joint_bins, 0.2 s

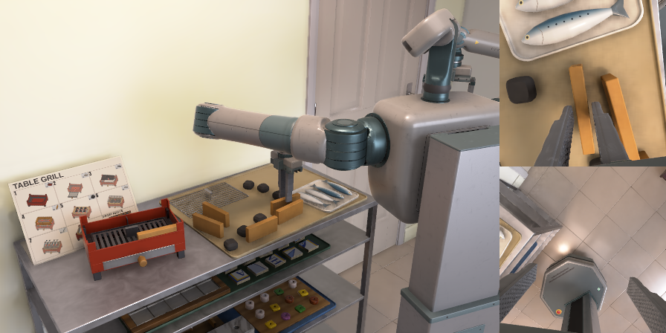R joints 120 67 -89 132 -63 102 -72, 394 -332 369, 0 0 -100, -64 -77 0, 128. L joints 89 39 -108 110 -98 72 -2, 552 186 63, 0 0 -100, -97 -26 0, 26. Torso joints 790. Base. Camera -904 812 873, 87 -29 -40, -32 -95 -1

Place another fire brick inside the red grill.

128 128 128 128 128 128 128 255 128 128 128 129 126 128 130 1 128 128 128 128
